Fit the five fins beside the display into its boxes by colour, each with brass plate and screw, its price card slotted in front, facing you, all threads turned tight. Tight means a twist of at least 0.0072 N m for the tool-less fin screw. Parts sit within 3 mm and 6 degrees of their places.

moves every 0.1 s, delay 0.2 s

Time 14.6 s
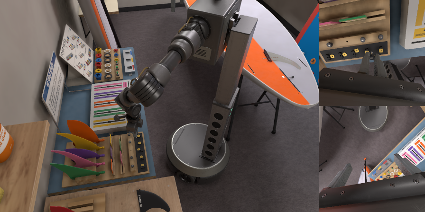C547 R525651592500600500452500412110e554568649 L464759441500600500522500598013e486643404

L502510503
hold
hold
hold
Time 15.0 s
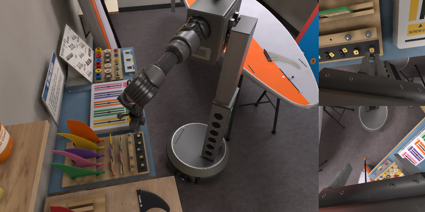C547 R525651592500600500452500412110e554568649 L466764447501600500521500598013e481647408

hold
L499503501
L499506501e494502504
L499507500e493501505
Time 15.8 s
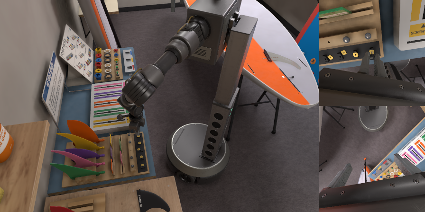C547 R525651592500600500452500412110e553568649 L466766447500600500526500596013e478648409

L500501500501558500500
L500500500501559500500
L500500500500558500500
L500500500500559500500
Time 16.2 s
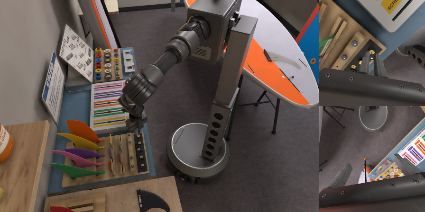C547 R525651592500600500452500412110e553568649 L466766447500600500586500552013e478648410

L500500500500555500500
L500500500500536500500
L500500500500515500500
hold
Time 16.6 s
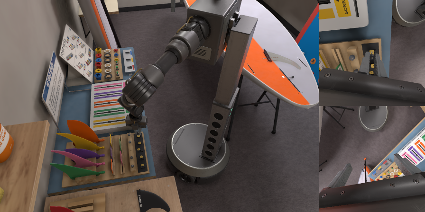C547 R525651592500600500452500412110e553568649 L466766447500600500597500477013e479648409

hold
L500490500
L499479501
L496469508
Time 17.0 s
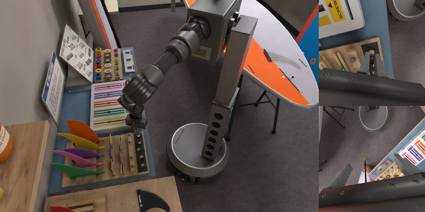C547 R525651592500600500452500412110e553568649 L466766447500600500596500471013e479648409

L491467517
L483476531500499500500
L475490542500498500500e466509527
L471498549499498499500
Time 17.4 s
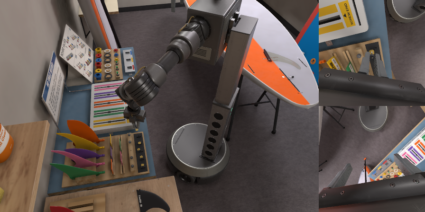C547 R525651591500600500452500412110e553568649 L464754451499600500596501472013e481645407

L469500550
L471500550500498500500
L472500550
L472499550500498501500
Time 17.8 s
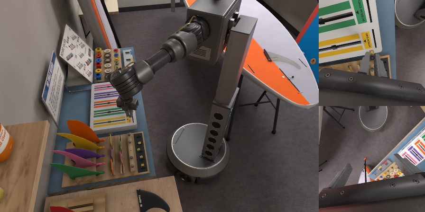C547 R525651592500600500452500412110e553568649 L451753473500600500597500474013e463650424

L472499549
L472500549500498500500e473503547
L471500550
L471500550500498500500
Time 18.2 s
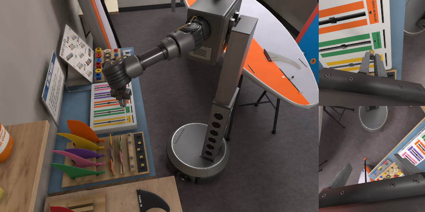C547 R525651592500600500452500412110e553568649 L441753491500600500597500476013e453652438

L471500550
L472500549500498501500
L472499549
L472499549501498500500
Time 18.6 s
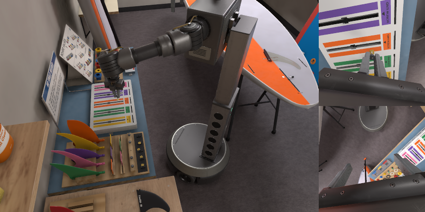C547 R525651592500600500452500412110e553568649 L429753511500600499598500479013e444654458

L471499550
L471500550500498500500
L472501548
L476507541500499501500
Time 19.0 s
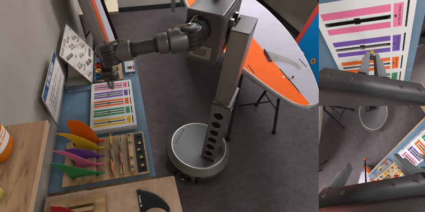C547 R525651592500600500452500412110e553568649 L417753531501600500598499481013e441655480

L481514533500499501500
L489518519500499501500
L494515508
L498510500
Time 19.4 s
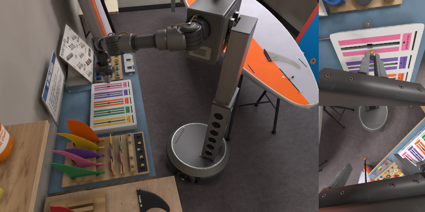C547 R525651592500600500452500412110e553568649 L409757547501600500598499483013e443658504

hold
hold
hold
hold
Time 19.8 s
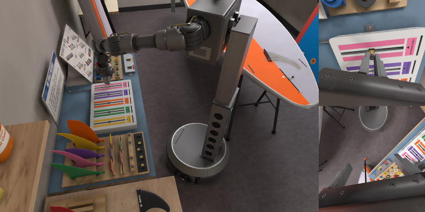C547 R525651592500600500452500412110e553568649 L408760548500600500599500483013e445662509

hold
L500501500500502500500
L500503501500504500500
L500504501
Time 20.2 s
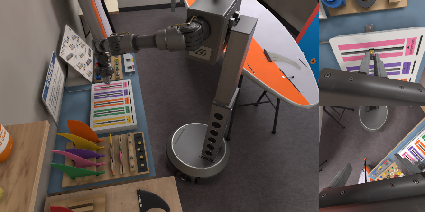C547 R525651592500600500452500412110e553568649 L408760548500600500599500483013e445662509

L500505501
L500505500
L501506500
L500505500
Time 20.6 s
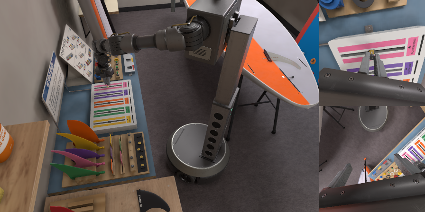C547 R525651592500600500452500412110e553568649 L408762549500600500598500480013e446663511

L500505500
L500505500
L500506500
L500505500
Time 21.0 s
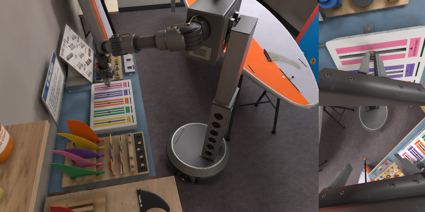C547 R525651592500600500452500412110e553568649 L408764548500600500598500480013e447664512

L501505500500501500500
hold
hold
hold
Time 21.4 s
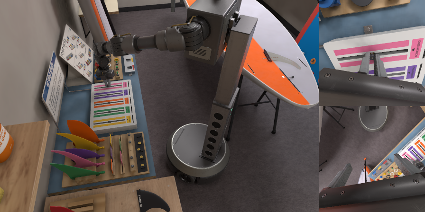C547 R525651592500600500452500412110e553568649 L408766549500600500598500479013e447666513

L501500500
L504500501
L510500502
L515500502
L520500503
